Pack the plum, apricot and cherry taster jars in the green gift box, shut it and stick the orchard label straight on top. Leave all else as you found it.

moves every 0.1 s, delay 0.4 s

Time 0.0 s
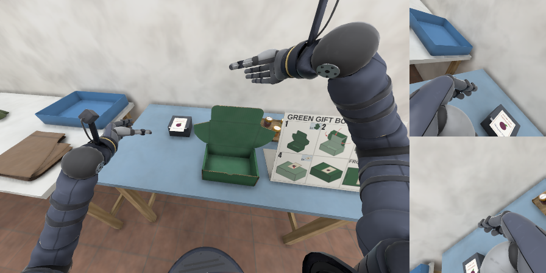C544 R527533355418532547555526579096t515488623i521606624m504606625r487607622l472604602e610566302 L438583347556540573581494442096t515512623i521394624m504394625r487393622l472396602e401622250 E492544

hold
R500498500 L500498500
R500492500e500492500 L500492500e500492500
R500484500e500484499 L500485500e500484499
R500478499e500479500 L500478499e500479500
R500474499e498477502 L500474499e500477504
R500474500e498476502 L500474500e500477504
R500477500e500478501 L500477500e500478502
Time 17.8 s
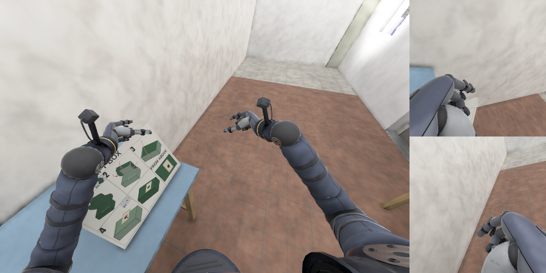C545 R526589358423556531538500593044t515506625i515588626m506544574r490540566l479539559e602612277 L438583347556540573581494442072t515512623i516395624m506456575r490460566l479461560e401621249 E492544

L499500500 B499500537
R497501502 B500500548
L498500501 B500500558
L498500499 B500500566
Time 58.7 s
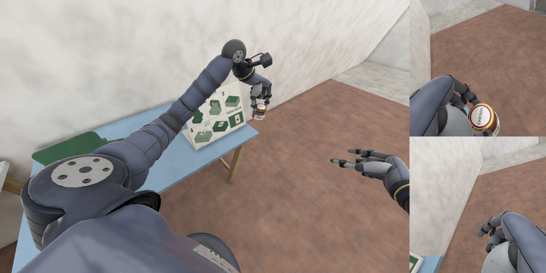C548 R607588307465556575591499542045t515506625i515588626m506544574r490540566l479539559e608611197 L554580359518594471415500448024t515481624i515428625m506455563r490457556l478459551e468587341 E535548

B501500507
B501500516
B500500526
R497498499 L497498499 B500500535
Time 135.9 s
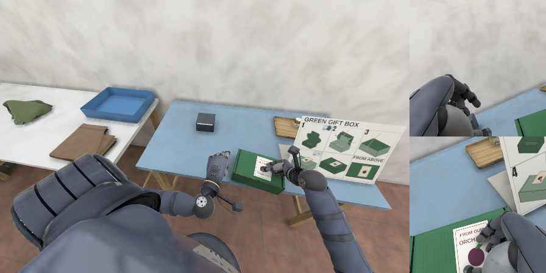C548 R573643330440572536573530562028t515519624i513579625m507544575r490541566l479539560e593621219 L525626329541561567491576436025t515481625i515425625m506457574r490460566l479461560e422624290 E535548

R529484491507496498500i501494501
R518491494505497499500
R508496497
hold
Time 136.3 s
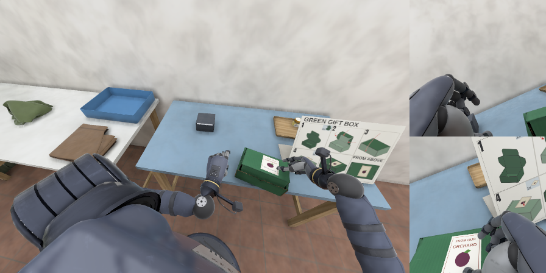C548 R587631326439569540568520570031t515517624i514583624m507544575r490541566l479539560e602616212 L525626329541561567491576436029t515484624i515423625m506457574r490460566l479461560e422624290 E535548

hold
hold
hold
L505498500496500501500t501504500i500496500
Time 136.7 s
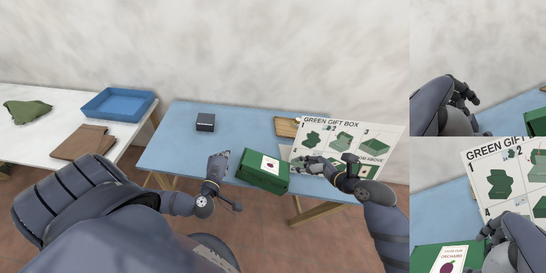C548 R596626323439567542565513575029t515517624i515577625m507544575r490541566l479539560e606612206 L525626329541561567491576436029t515484624i515423625m506457574r490460566l479461560e422624290 E535548

L512496501492501501500t501506500i500494500
L519493502489502501500
L524491502485502502500t500503500i500497500
L526491503483503502500e535509509
L525492504483504501500e534505513
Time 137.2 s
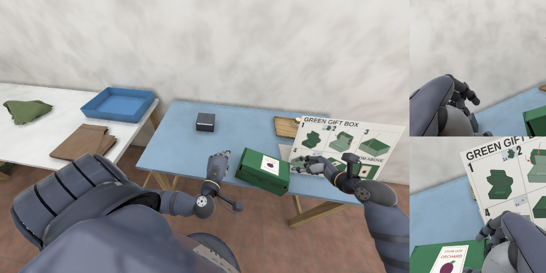C548 R596626323439567542565513575029t515517624i515577625m507544575r490541566l479539560e606612206 L525626329541563566491575434030t515484624i515422625m506457574r490460566l479461560e423625290 E535548

L522493506484504500500
L520495508484505500500
L518498509485506500500
L516501509485507499500
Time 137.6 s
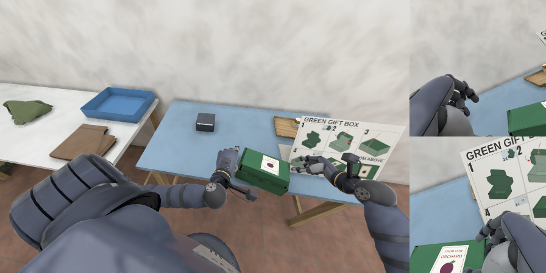C548 R596626323439567542565513575029t515517624i515577625m507544575r490541566l479539560e606612206 L535623329541576550487559420037t515489624i515417625m506457574r490460566l479461560e435629292 E535548

L514503511485507498500
L513505512486508498500
L512508512486508497500
L511511512486508496500
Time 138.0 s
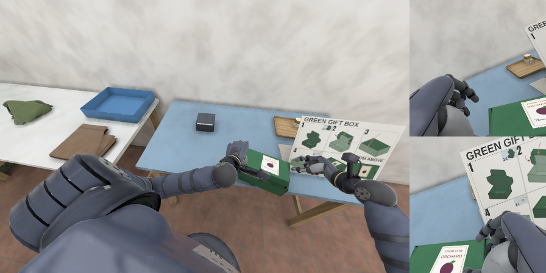C548 R596626323439567542565513575029t515517624i515577625m507544575r490541566l479539560e606612206 L544622331544586527480539410038t515490624i515417625m506457574r490460566l479461560e447629298 E535548

L510513513487509495500
L509514513488509494500e491492511
L507516511490507494500e491494509
L506519509492506495500e493497504
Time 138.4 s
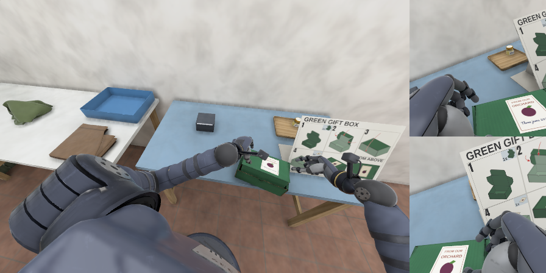C548 R596626323439567542565513575029t515517624i515577625m507544575r490541566l479539560e606612206 L550624335547588506471521407038t515490624i515417625m506457574r490460566l479461560e449627303 E535548

L503520505495504497500
L501518502
L500516500
L500515499
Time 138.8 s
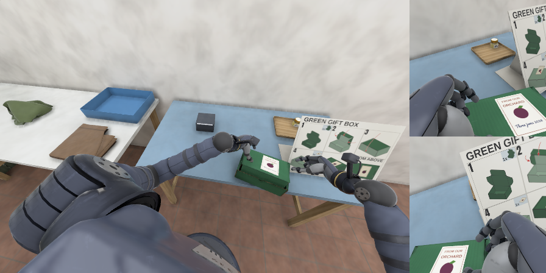C548 R596626323439567542565513575029t515517624i515577625m507544575r490541566l479539560e606612206 L555630340554582481460505409038t515490624i515417625m506457574r490460566l479461560e447624308 E535548

L500514499t499500500
L500514500
L500512500
L500511500t498499500
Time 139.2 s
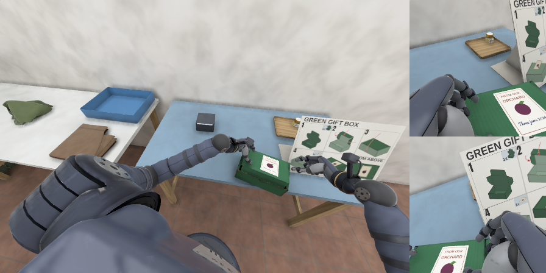C548 R596626323439567542565513575029t515517624i515577625m507544575r490541566l479539560e606612206 L556638341555580475456502410038t516490624i515417625m506457574r490460566l479461560e445624307 E535548

L500509500
L500508500
L500506500t498498500
L499506500
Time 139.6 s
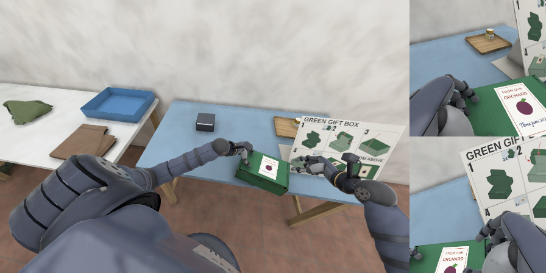C548 R596626323439567542565513575029t515517624i515577625m507544575r490541566l479539560e606612206 L556644341555580475456502410039t516491624i515417625m506457574r490460566l479461560e444625305 E535548

L500506500
L500506501i499499500
hold
Lt497497499
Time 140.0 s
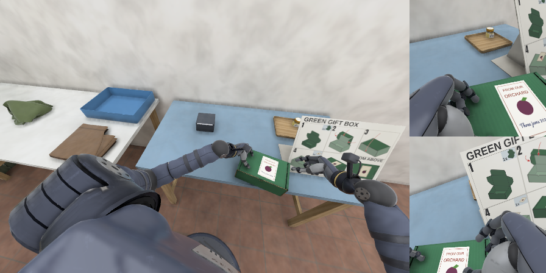C548 R596626323439567542565513575029t515517624i515577625m507544575r490541566l479539560e606612207 L556646341555579475456502410039t516491624i515417625m506457574r490460566l479461560e444626304 E535548

hold
L499506502
L498506503499499501500t497497500i498498500
L496506506499498501500
L493506510500497501500t496497500
L491506513500496502500
L490506515499496502500i497497500
L488506516499495501500t495498500
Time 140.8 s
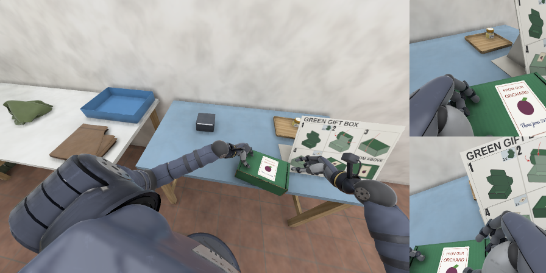C548 R596626323439567542565513575029t515517624i515577625m507544575r490541566l479539560e606612207 L556646342556579476456503410038t516490624i516418625m506457574r490460566l479461560e444626304 E535548

L488506517500495501500i497496500
L488506517500495502500t496499500i497496500
L487507517499495502500i497496500
L488506516499495501500t494498500i499498500
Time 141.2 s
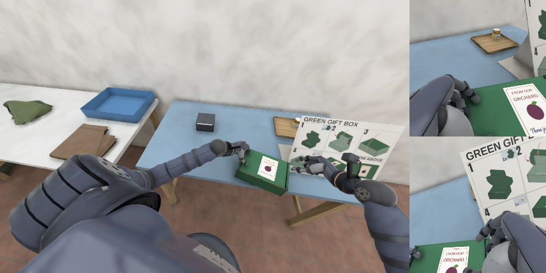C548 R596626323439567542565513575029t515517624i515577625m507544575r490541566l479539560e606612207 L554646346557579478461503408036t516489624i516418625m506457574r490460566l479461560e443626304 E535548

L489506515500495501500t494498500
L490506514500496502500t494498500
L492506512500496502500t493497500
L494506509
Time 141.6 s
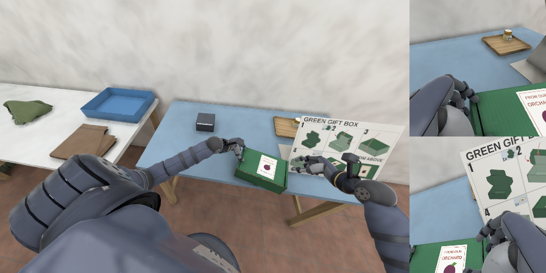C548 R596626323439567542565513575029t515517624i515577625m507544575r490541566l479539560e606612207 L550646351558579481466503406038t517490624i515416626m506457574r490460566l479461560e441625304 E535548

L495506506500498501500t495498500i499499500
Lt498495499i500505499m501500499r500500499l500500499
Lt499490499i501510499m501500497r500500497l500500497
Lt498488499i500511499l501500497
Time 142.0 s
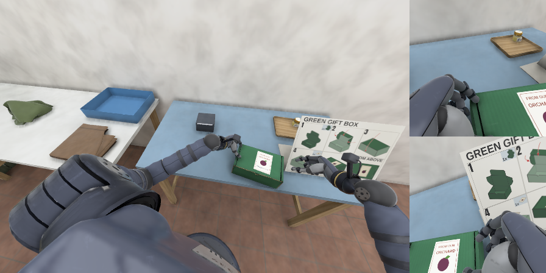C548 R596626323439567542565513575029t515517624i515577625m507544575r490541566l479539560e606612207 L546646357559579484471502404038t517491625i515417626m506457574r490460566l479461560e440625305 E535548

Li500506499m500500497r500500497
R498501501499501500500 Lt497497500i499499500m500500497r500500497l501499497
R487505503496503499500 L499506501t497500500i499497500m500500497
R475509504493506498500 L499507501t497502500i499496501m500500497r500499498l500499498
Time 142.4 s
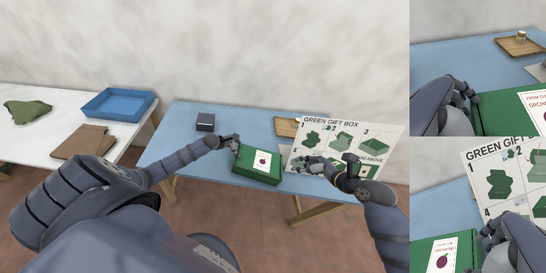C548 R596626323439567542565513575029t515517624i515577625m507544575r490541566l479539560e606612207 L545646358559579485473502404036t518490624i516420625m506457573r490460565l479461558e439625304 E535548

R466512506491509498500 L498508501i499495500m500500499r500499500
R460514507489510498500 L498509501t496503500m500500501l500500501
R458514507488511498500 Li498494500m500500502r500500502l500500502
R459514507488511497500 Lt496504500m500500503l500501502
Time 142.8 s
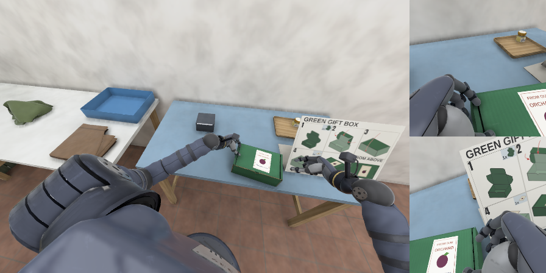C548 R594627324440568542567515573029t515517624i515577625m507544575r490541566l479539560e605613208 L545647358559579485473502404028t519484624i516425625m507457569r490460561l479460555e439625305 E535548

R460515507489510497500 Lr500500502l500501502
R463516507490509498500 Li498494501m500500502
R476517505493506499500 Lr500500502l500500501
R490519503496502499500e493502504 Ll500500501
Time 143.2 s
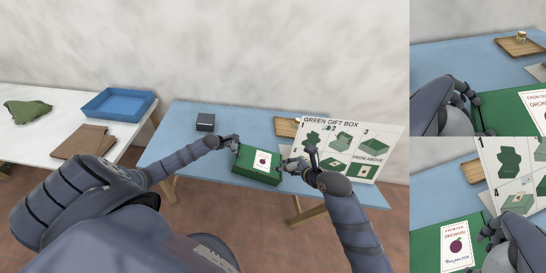C548 R578633326448576539577523559029t515517624i515577625m507544575r490541566l479539560e597619217 L545647358559579485473502404028t519484624i517425625m507457569r490459561l479460555e439625305 E535548

R498517501 Li498493500m500500501
R500512501
R495508504
R489505507
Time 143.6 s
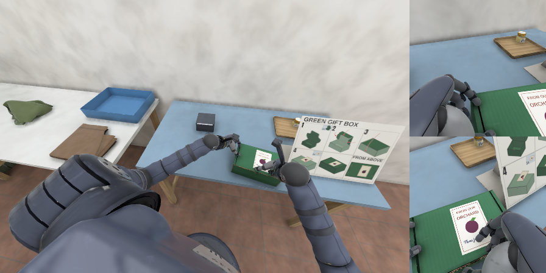C548 R564639328455582534585527545029t515517624i515577625m507544575r490541566l479539560e586623227 L545647358560579486473503404029t520484624i517425625m507457571r490459563l479461557e440625304 E535548

R489504511
R493503515i500502500
R499503519
R505502521
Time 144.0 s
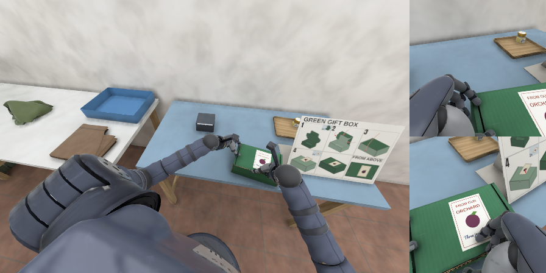C548 R562645328456583534585527545028t515517624i515576625m507544575r490541566l479539560e584624227 L545647359560579486473503404029t520484624i517424625m507457572r490459564l478461558e439625305 E535548

R509502522i499505501
R509502523i499506501
R509502522i499507501
R510502522
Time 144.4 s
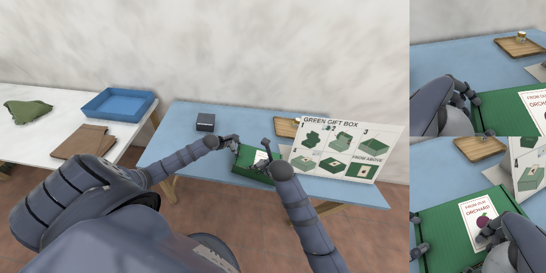C548 R559645334456583534585527545027t515517624i515574625m507544575r490541566l479539560e582623232 L545647359560579486473503404028t520484624i517424625m507457572r490459564l478461558e439625305 E535548

R510502522i499508501e502490516
R510503521500501501500i499508501
R513503514i499508501
R516503505i499509500
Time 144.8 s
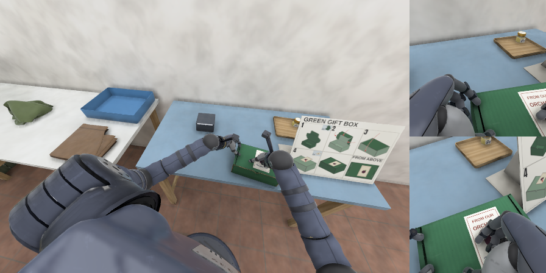C548 R562645342455583533585527545027t515517624i515573625m507544575r490541566l479539560e581620239 L545647359560579486473503404028t520484624i517424625m507457572r490459564l478461558e439625305 E535548

R520504498499500500500
R522504494
R520504493i499508500
R516504494
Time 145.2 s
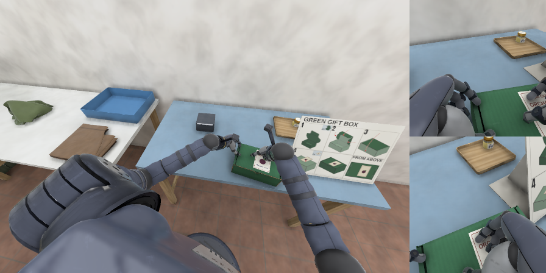C548 R566644350455583534585528545027t515517624i515575625m507544575r490541566l479539560e582616245 L545647359560579486473503404028t520484624i517424625m507457572r490459564l478461558e439625305 E535548

R510504497
hold
Ri498505500
hold
